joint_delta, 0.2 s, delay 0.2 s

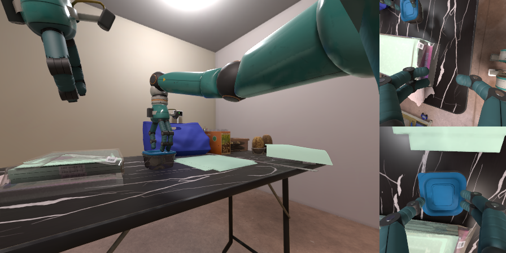R joints 118 54 -59 49 -98 103 15, 690 -278 76, -1 1 -100, -100 -10 1, 68, tips 0 -44 145, 12 42 147, -12 42 146. L joints 129 46 -55 113 -93 96 -86, 472 -37 179, 32 -24 -91, -94 -1 -33, 46, tips 0 32 130, 12 -31 131, -12 -31 131. Torso joints 265. Camera 158 -50 125, 83 -56 4, -56 -83 0

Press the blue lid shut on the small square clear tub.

R487499499504499488501501t500499500i500501500m500501500 L500499499498500500499501t500501501i500500500m500500500
